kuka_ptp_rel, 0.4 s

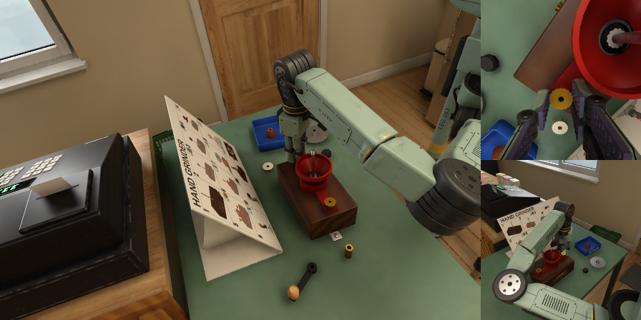R joints -27 103 68 110 69 104 155, 593 -214 108, 0 0 -100, 89 46 0, 25. Torso joints 556. Base. Camera 915 273 672, -23 -69 -69, -87 46 -17

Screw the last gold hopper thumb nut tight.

PTP_REL {A1 -0.05, A2 -0.05, A3 -0.01, A4 -0.08, A5 0.06, A6 0.06, A7 0.34}
GRIP(39.9)
